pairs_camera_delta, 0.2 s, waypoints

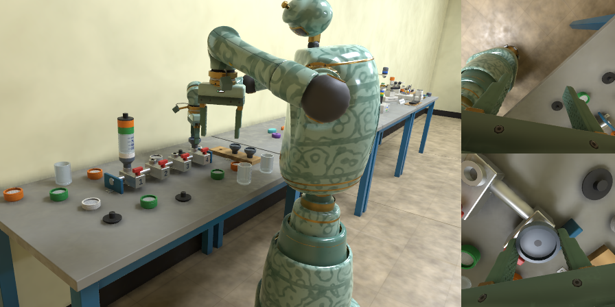R -158 -63 1586, -5 95 30, -31 -30 90, 55. L -26 -54 910, -5 95 30, -99 -8 9, 74. Base. Camera 542, 5 -95 -30

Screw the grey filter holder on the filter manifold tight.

R: position x=-1 y=+0 z=+0 grip=+13 | L: position x=+0 y=+0 z=+0
